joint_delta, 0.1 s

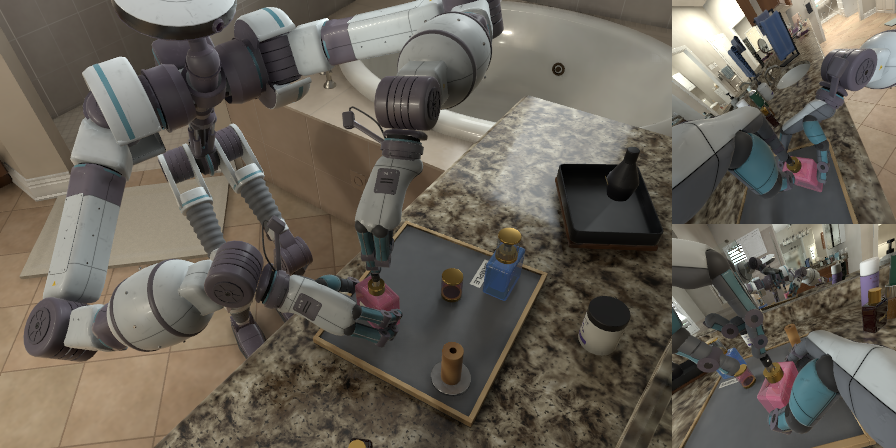R joints 89 38 -45 110 -118 57 -109, 779 25 59, -5 79 -61, 100 7 0, 67, tips 21 14 153, 30 101 154, 5 102 154. L joints 145 44 -96 104 97 -54 13, 765 48 153, 5 -6 -100, -66 75 -8, 9, tips 21 -37 153, 23 -78 155, 9 -55 93. Torso joints 293. Camera 1270 -264 809, -65 31 -69, 52 85 -10

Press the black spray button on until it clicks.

R502499500497504499496485t501518498i500487499m500492498 L491492487494497490497505t500500500i498490502m500500500 T499
